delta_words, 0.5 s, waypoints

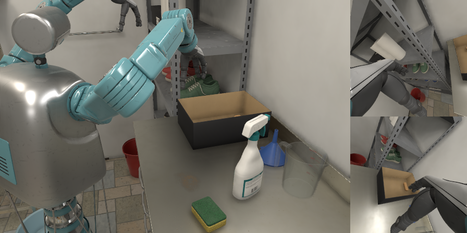R 47 310 846, 0 100 0, 54 0 84, 96, tips 15 -12 123, 21 106 124, 4 106 125. L -196 193 1213, 0 100 0, -54 0 -84, 96, tips 15 12 123, 21 -106 124, 4 -106 125. Camera 640, -1 46 89, 100 3 0

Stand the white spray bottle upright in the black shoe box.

R down 1 tipaway 0 L left 1 up 33 near 2
